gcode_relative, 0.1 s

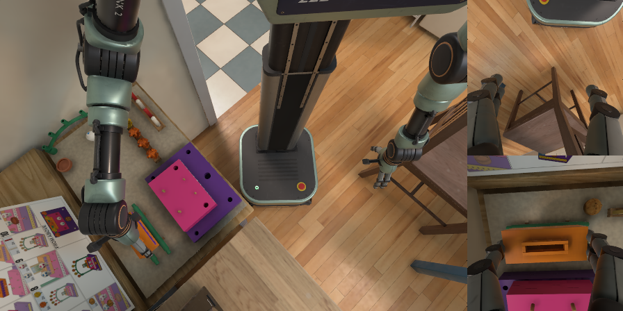R 383 -481 877, 14 -16 -98, -75 -66 0, 118, tips 0 -68 146, 12 67 147, -12 67 147. L 143 333 625, -3 12 -99, -100 1 4, 126, tips 0 75 145, 12 -74 147, -12 -74 147. Base. Camera 386 -156 1592, -30 -6 -95, 1 100 -7

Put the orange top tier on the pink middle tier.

T1 G91 G1 X-16.1 Y16.0 Z9.0 A0.0 B0.0 C0.0 S103.8
